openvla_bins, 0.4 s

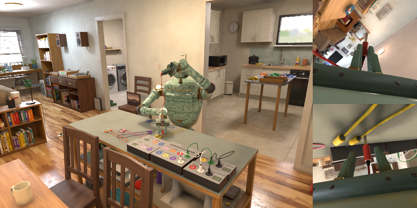R 47 230 1735, -8 75 -65, 99 0 -12, 42. L 49 -229 1552, -76 37 -54, 21 -64 -74, 12. Base. Camera 758, -3 -96 -28

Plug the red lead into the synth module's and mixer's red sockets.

130 127 128 139 128 120 96 128 128 128 128 128 128 1 128 128 128
